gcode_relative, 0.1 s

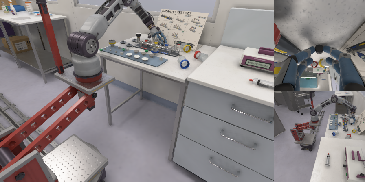R 992 -123 891, -5 -71 -71, 100 -7 0, 19, tips 18 -18 147, 18 18 148, -18 26 147, -18 -26 146. Base. Camera -240 -769 1316, 67 50 -55, 60 -80 0

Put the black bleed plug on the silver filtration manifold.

G91 G1 X-2.0 Y-3.5 Z7.0 A2.9 B2.3 C-2.3 S5.0
